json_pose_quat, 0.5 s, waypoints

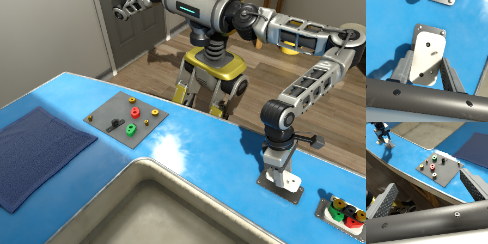R 250 -246 323, 46 77 -44, 86 -50 2, 110. L 315 569 55, -5 31 -95, 99 15 0, 47. Base. Camera 784 671 688, -48 -51 -72, -71 70 -3
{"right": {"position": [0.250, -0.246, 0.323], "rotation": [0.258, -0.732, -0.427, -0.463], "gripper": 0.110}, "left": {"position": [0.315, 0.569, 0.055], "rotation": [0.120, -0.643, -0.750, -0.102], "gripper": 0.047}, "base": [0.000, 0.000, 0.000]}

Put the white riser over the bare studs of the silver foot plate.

{"left": {"position": [0.315, 0.569, 0.041], "gripper": 0.037}}
